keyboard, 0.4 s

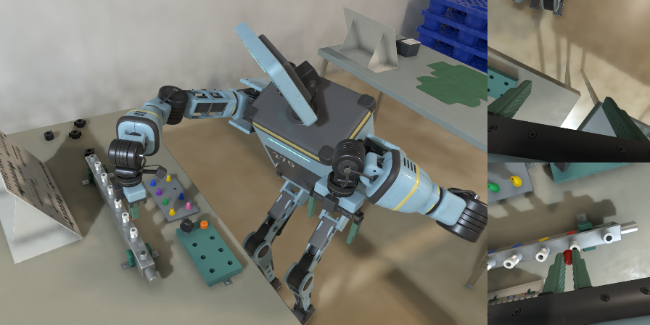R -244 839 843, 2 100 1, 52 0 -86, 12. L 278 737 736, 1 100 0, 73 -1 -68, 110. Base. Camera 994, 5 60 80, 100 -8 0

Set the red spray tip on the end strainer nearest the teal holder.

R> a2 f1 s10 x3
